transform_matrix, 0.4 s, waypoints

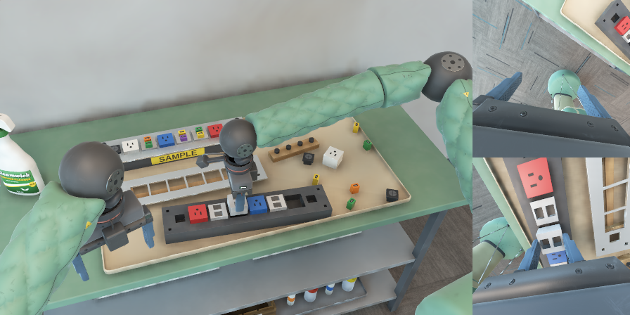R 696 -7 89, 0 0 -100, 92 -38 0, 44. L 544 345 313, 0 0 -100, 0 -100 0, 110. Camera 52 432 1004, 59 -40 -70, -55 -83 1
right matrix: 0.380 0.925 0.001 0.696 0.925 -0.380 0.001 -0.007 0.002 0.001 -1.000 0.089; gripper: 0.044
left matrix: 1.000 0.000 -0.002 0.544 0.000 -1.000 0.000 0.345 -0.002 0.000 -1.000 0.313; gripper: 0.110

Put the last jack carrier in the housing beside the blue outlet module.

right matrix: 0.381 0.925 0.002 0.696 0.925 -0.381 0.001 -0.008 0.002 0.001 -1.000 0.082; gripper: 0.031
left matrix: 1.000 0.001 -0.001 0.544 0.001 -1.000 0.001 0.345 -0.001 -0.001 -1.000 0.313
